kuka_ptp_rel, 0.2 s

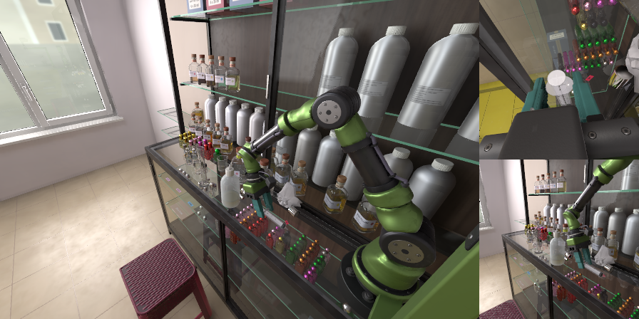R joints -8 35 -5 101 -18 80 -21, 350 29 50, -40 -1 -92, -2 -100 2, 37. Camera 46 439 570, 62 -58 -52, -68 -73 0

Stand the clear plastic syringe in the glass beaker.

PTP_REL {A1 -1.53, A2 -3.30, A3 -1.67, A4 -3.31, A5 -2.59, A6 2.64, A7 3.28}
GRIP(30.0)
